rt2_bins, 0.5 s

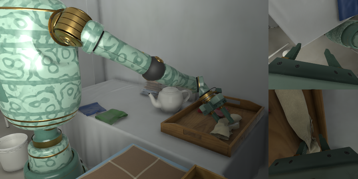R 550 -576 44, 0 -70 -71, 0 -71 70, 37. L 278 376 185, 1 0 -100, -71 -71 -1, 81. Base. Camera -332 -884 495, 68 66 -31, 69 -72 -5

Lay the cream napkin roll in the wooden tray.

0 128 147 145 128 128 128 161 128 128 128 128 128 128 66 128 128 128
